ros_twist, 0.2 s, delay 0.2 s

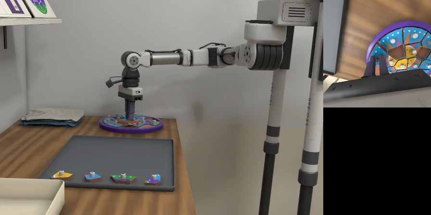R 659 -283 805, 0 0 -100, 48 -88 0, 12. Base. Camera 730 1363 1184, -12 -97 -20, -99 11 4

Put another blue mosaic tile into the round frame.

twist: {linear: {x: -0.001, y: -0.002, z: -0.036}, angular: {x: 0.00, y: 0.00, z: 0.00}}
gripper: {position: 0.000}
cmd_vel: {linear: {x: 0.000, y: 0.000}, angular: {z: 0.00}}
